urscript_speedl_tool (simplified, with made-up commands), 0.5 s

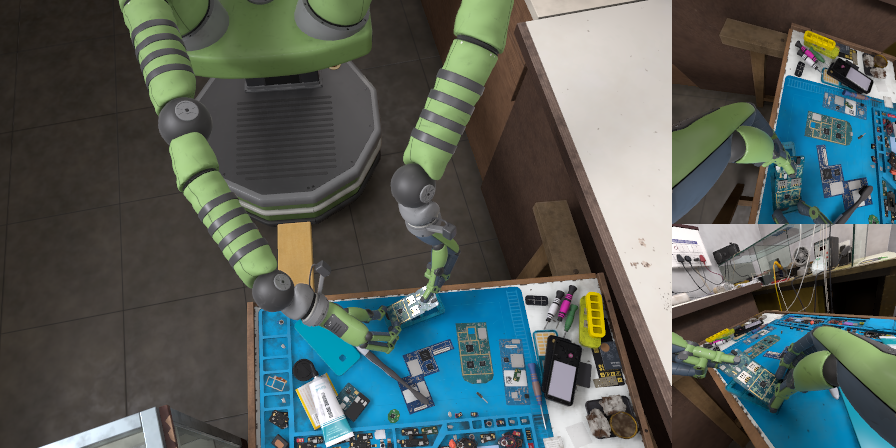R 59 1129 310, 66 69 30, 51 -11 -85, 28, tips 15 19 147, 23 62 144, 6 62 144. L 141 1088 347, -22 69 -69, -74 -58 -34, 0, tips 16 -33 146, 15 -44 144, 6 -35 77. Camera 1153, -3 91 42, 100 4 0

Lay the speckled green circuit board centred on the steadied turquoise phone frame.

right: speedl(in_tool([-0.001, -0.001, 0.000, 0.00, 0.00, 0.00]), a=5)
right: rq_move(193)
right: set_thumb([0.000, 0.000, 0.000])
right: set_index([0.000, 0.000, 0.000])
right: set_middle([0.000, 0.000, 0.000])
left: speedl(in_tool([0.000, 0.000, 0.000, 0.00, 0.00, 0.00]), a=5)
left: rq_move(255)
left: set_thumb([0.000, 0.000, 0.000])
left: set_index([0.000, 0.000, 0.000])
left: set_middle([0.000, 0.000, 0.000])
